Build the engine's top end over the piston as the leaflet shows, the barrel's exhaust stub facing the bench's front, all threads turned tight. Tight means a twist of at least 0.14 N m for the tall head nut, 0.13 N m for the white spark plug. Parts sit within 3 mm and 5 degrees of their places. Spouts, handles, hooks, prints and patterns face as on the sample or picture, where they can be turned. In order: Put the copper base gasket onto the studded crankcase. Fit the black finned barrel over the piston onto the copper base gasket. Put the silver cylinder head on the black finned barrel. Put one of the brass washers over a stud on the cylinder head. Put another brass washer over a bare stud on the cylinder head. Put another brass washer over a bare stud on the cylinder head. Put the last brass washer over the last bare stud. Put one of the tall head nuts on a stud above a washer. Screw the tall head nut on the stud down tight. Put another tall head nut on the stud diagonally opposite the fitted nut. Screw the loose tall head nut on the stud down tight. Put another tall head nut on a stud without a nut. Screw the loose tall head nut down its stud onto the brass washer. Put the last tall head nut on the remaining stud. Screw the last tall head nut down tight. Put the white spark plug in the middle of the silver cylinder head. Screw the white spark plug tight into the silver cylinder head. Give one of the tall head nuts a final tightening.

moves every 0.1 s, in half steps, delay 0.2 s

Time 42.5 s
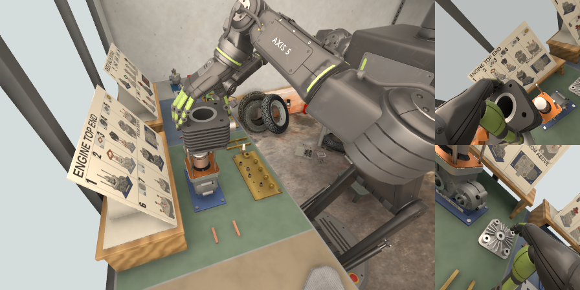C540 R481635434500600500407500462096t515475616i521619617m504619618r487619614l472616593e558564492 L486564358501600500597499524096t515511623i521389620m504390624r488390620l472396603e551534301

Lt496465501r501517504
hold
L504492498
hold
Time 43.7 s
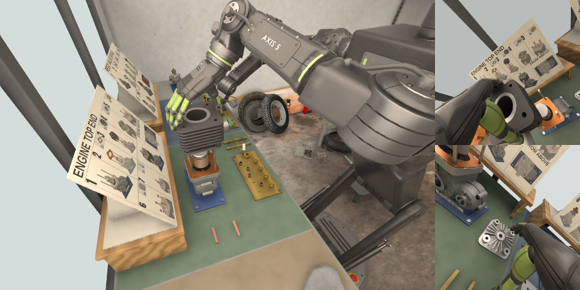C540 R481635434500600500407500462096t515475616i521619617m504619618r487619614l472616593e558564492 L484565359500600500595500530096t515511623i521389620m504390625r488390621l472396603e551533303

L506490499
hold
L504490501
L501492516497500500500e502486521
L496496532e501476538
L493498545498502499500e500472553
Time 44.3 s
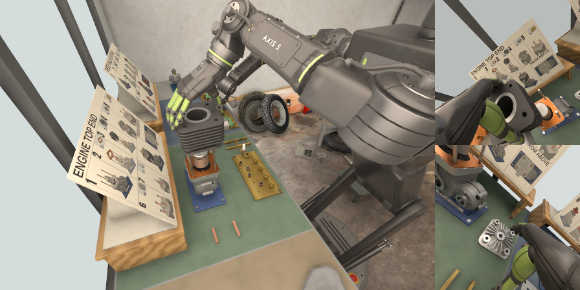C540 R481635434500600500407500462096t515475616i521619617m504619618r487619614l472616593e558564492 L484565359500600500595500530096t516511623i521389620m504390625r488390621l472396603e551532304

L492498547497502498500e501478558
L494502538497502500500e500490550
L496508525t495464501m501523502e498500536
L500510507499500502500
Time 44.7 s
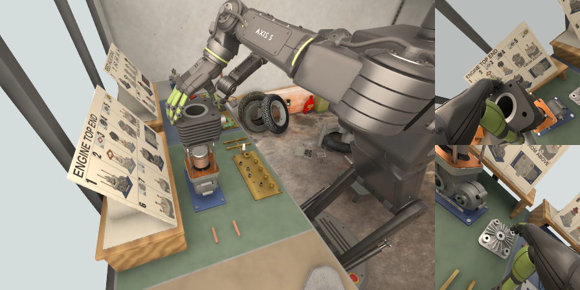C540 R481635434500600500407500462096t515475616i521619617m504619618r487619614l472616593e558564492 L482566367502600498596499529096t516511623i521389620m504390625r488390621l472396603e551528313

L503508500
L505502496
L506494499500500500500
hold
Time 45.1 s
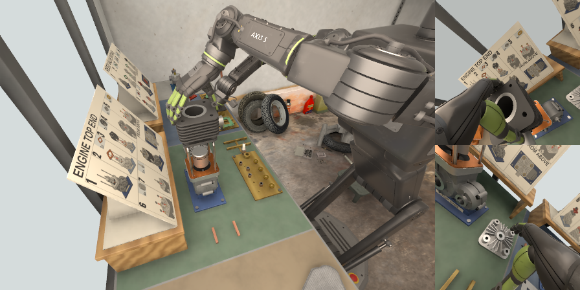C540 R481635434500600500407500462096t515475616i521619617m504619618r487619614l472616593e558564492 L481570371501600497596500528096t516511623i521389620m504390625r488390621l472396603e551529316

Lt494463501
L504492498
hold
L504494495
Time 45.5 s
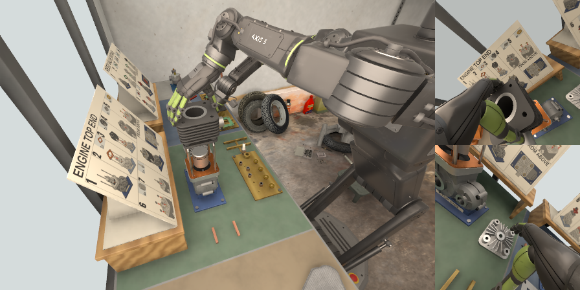C540 R481635434500600500407500462096t515475616i521619617m504619618r487619614l472616593e558564492 L481571371501600498596499528096t516511623i521389620m504390625r488390621l472396603e550529316

L505496496
L504496498
L504496498
L504496498
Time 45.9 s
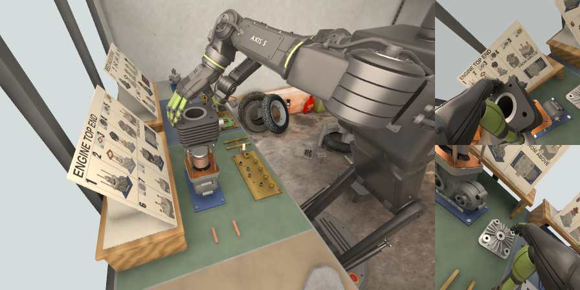C540 R481635434500600500407500462096t515475616i521619617m504619618r487619614l472616593e558564492 L481572371501600498596499528096t516511623i521389620m504390625r488390621l472396603e550530316

L506500499
L506500499
hold
hold
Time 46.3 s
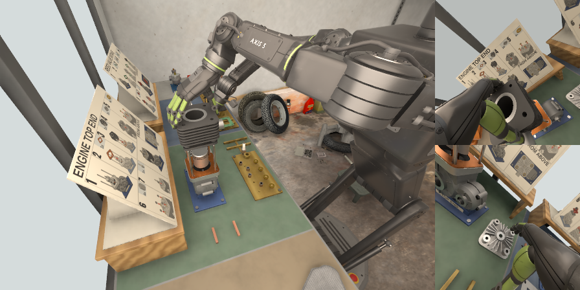C540 R481635434500600500407500462096t515475616i521619617m504619618r487619614l472616593e558564492 L481573371501600498596499528096t516511623i521389620m504390625r488390621l472396603e550531316

L504492498
hold
L504494498
L504504498
L504516498t493463501i501521505r502517504
L504524498
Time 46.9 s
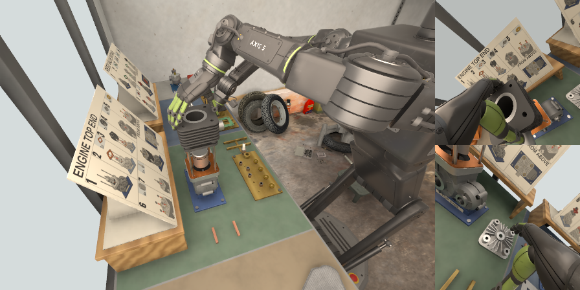C540 R481635434500600500407500462096t515475616i521619617m504619618r487619614l472616593e558564492 L481574371501600497596499528096t516511623i521389620m504390625r488390621l472396603e550531316

L504524498
L504524498
L505534496
L504542498
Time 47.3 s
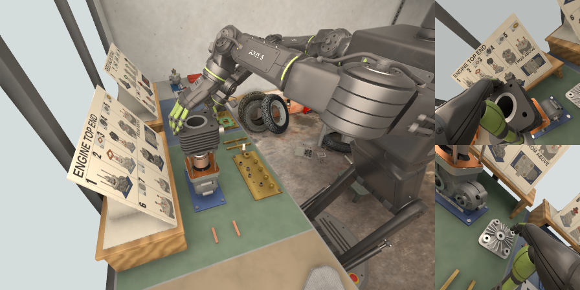C540 R481635434500600500407500462096t515475616i521619617m504619618r487619614l472616593e558564492 L480579371501600498596500528096t516511623i522389620m505390625r489390621l472396603e549535315

L505546496
L506546499e497524500
L507544498e498522499
L507544498e498524499
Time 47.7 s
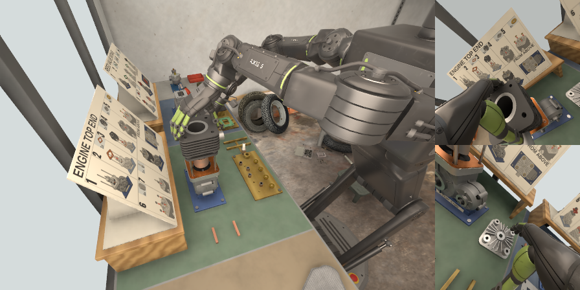C540 R481635434500600500407500462096t515475616i521619617m504619618r487619614l472616593e558564492 L480584371500600498596500529096t514511623i522389620m505390625r489390621l472396603e549537315

L505544496t496463501i500520505r501519504e498534499
L505542496e497542500
L505540496e498532503
L507530498
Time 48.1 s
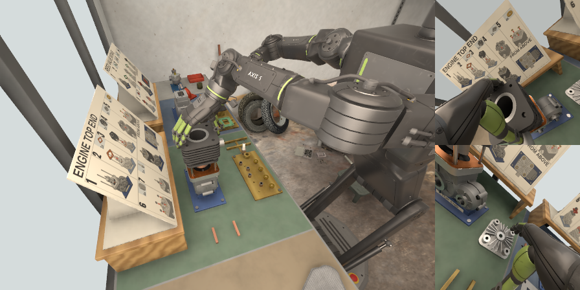C540 R481635434500600500407500462096t515475616i521619617m504619618r487619614l472616593e558564492 L480591371500600498596500528096t514511623i522389620m505390625r489390621l472396603e548542315

Lt497463501i499520505
hold
L507508498
hold
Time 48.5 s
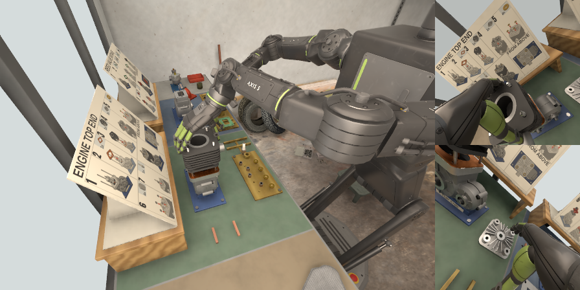C540 R481635434500600500407500462096t515475616i521619617m504619618r487619614l472616593e558564492 L480595371501600498596500528096t514511623i522389620m505390625r489390621l472396603e548545314

hold
L505510496502498501500
L504514498t498463501r500518504
L505518496502498501500
L505520496
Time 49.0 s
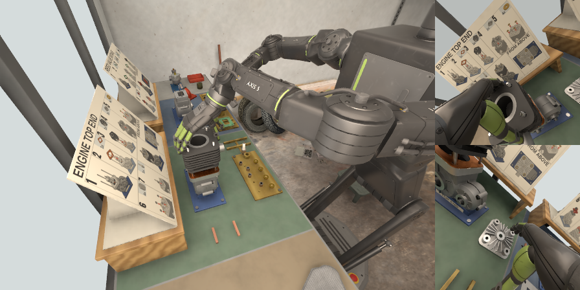C540 R481635434500600500407500462096t515475616i521619617m504619618r487619614l472616593e558564492 L480596371501600498596500529096t515511623i522389620m505390625r488390621l472396603e548545314

L505524496
L505528496i499521505m500524502r501519504l499498499
L505530496t501456500i499520505m500518501r500509502l500502501
L505532496
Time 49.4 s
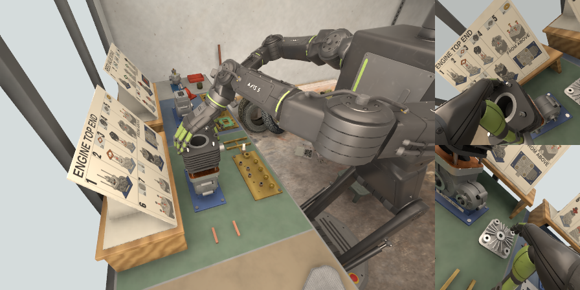C540 R481635434500600500407500462096t515475616i521619617m504619618r487619614l472616593e558564492 L480596371500600499596500529096t515511623i522389620m504390625r488390621l472396602e548546314

L505534496
L505536496m500518502r500509502l500501500
L505538496
L504542495r500508502l500499500
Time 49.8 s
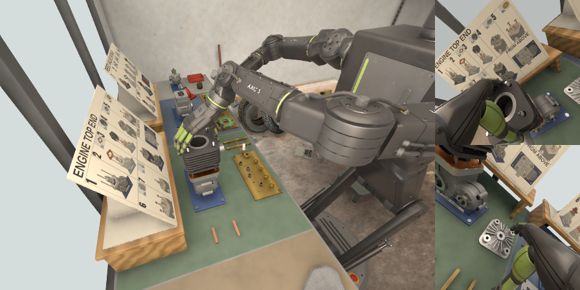C540 R482634434500600500407500462096t515475616i521619617m504619618r487619614l472616593e558564492 L481597371501600499596500529096t516509623i521388619m504389624r488388620l472396602e548547314

L504544495
L504544495
L504542495
hold
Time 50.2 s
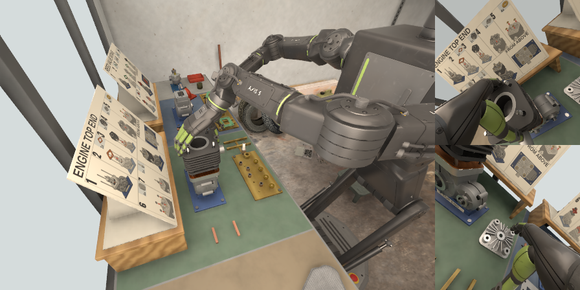C540 R482634434500600500407500462096t515475616i521619617m504619618r487619614l472616593e558564492 L481598371500600499596500529096t516508623i521387619m504388624r488388619l472392600e548548314

hold
L504528495
L505518496
L504508498
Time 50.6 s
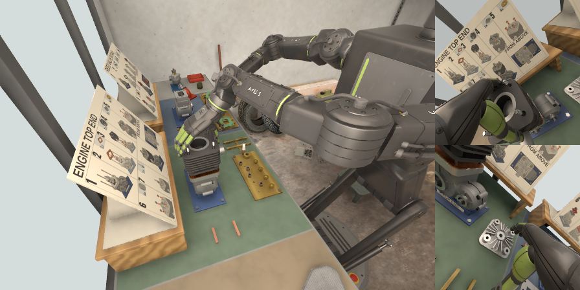C540 R482634434500600500407500462096t515475616i521619617m504619618r487619614l472616593e558564492 L481599371500600498596501529096t516508623i521387619m504389624r488388619l472391599e548548315

L505500496
L505498496
hold
hold
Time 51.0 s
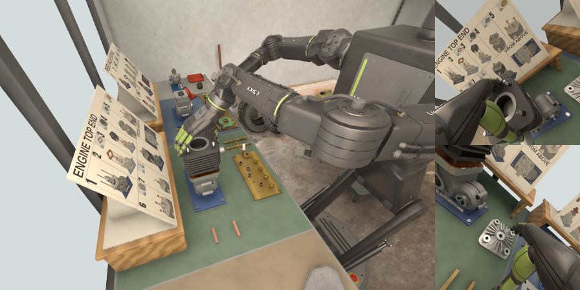C540 R481635434500600500407500462096t515475616i521619617m504619618r487619614l472616593e558564492 L481599371501600498596500529096t516508623i521388619m504389624r488388619l472391599e548547314

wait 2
L505502496504498501500
L505506496
L507506498503498502500
hold
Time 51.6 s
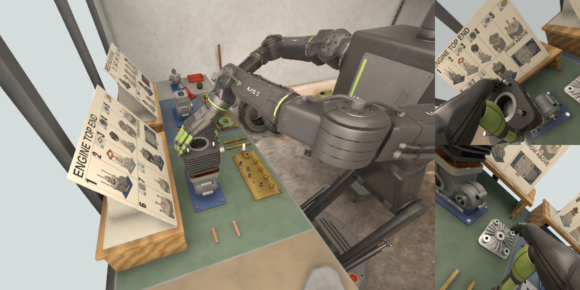C540 R481635434500600500407500462096t515475616i521619617m504619618r487619614l472616593e558564492 L481599371500600499596500528096t517508623i521388619m504389624r488388619l472391599e548548314

hold
L505506496500498503500
L505506496498498506500
L505508496496498502500
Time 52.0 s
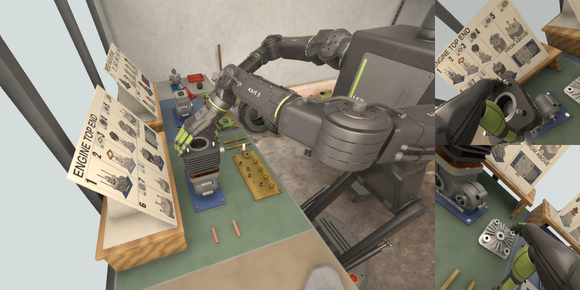C540 R481635434500600500407500462096t515475616i521619617m504619618r487619614l472616593e558564492 L481599371500600499596501528096t517508623i521388619m504389624r488388619l473391599e548548313

L505508496497498498500
L505508496498496496500
L505510496502496494500t498458499r500507502l499505503
L505510496505498494500
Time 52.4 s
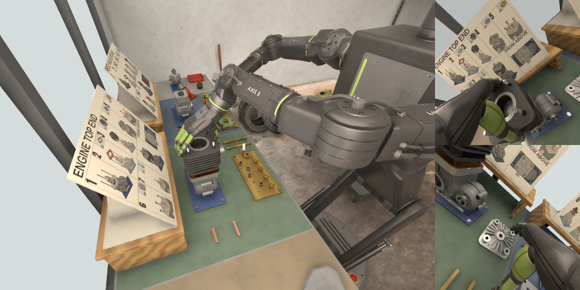C540 R481635434500600500407500462096t515475616i521619617m504619618r487619614l472616593e558564492 L481599371500600497596501528096t517508623i521388619m504389624r488389619l472391599e548547314

L505512496509498494500
L507512498511496496500t497458500l500501501
L506512499510496497500
L506514499510498500500
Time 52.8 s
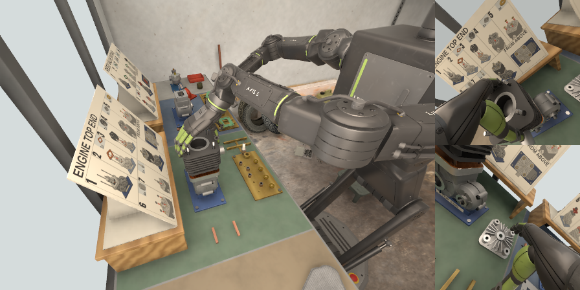C540 R481635434500600500407500462096t515475616i521619617m504619618r487619614l472616593e558564492 L481599371502600498596499528096t517508623i521387619m504389624r487388619l472393600e548548314

L506516499509498502500r501507502l499507505
L506516499508498503500
L506518499504498505500
L506518499499498504500
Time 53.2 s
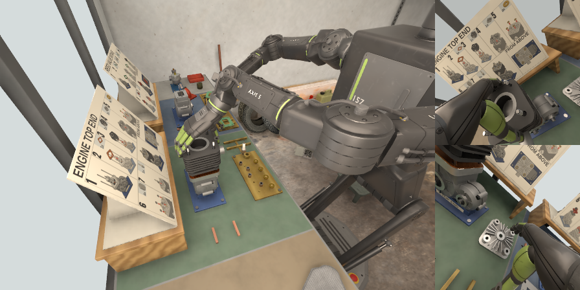C540 R481635434500600500407500462096t515475616i521619617m504619618r487619614l472616593e558564492 L480599371499600502596501529096t516509623i521388620m503389624r487389619l473389598e548549312

L507520498498498503500t501457500r500506502
L507520498496498502500
L507520498494498501500
L507522498498498499500
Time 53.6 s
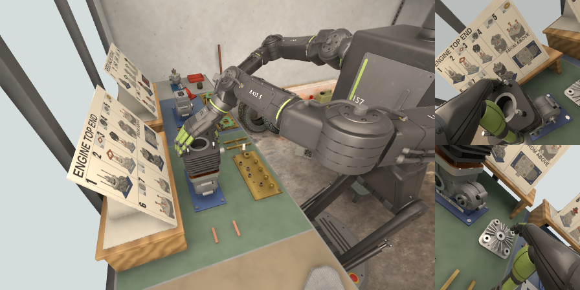C540 R481635434500600500407500462096t515475616i521619617m504619618r487619614l472616593e558564492 L480599371497600500596503529096t516510623i521389620m503390624r488390620l473390598e548549312

L507522498505498496500
hold
hold
L507514498504496498500
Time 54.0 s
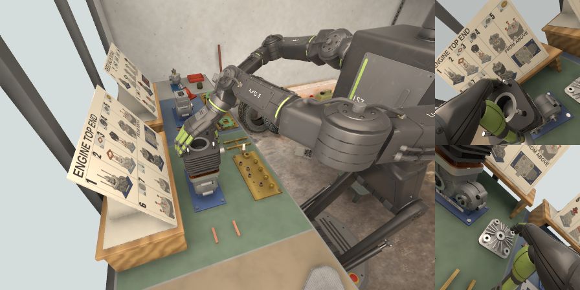C540 R481635434500600500407500462096t515475616i521619617m504619618r487619614l472616593e558564492 L480599371499600499596501528096t517510623i521389620m504390624r487390620l472390599e548549313

L507506498
L507498498
L507492498
L506492499
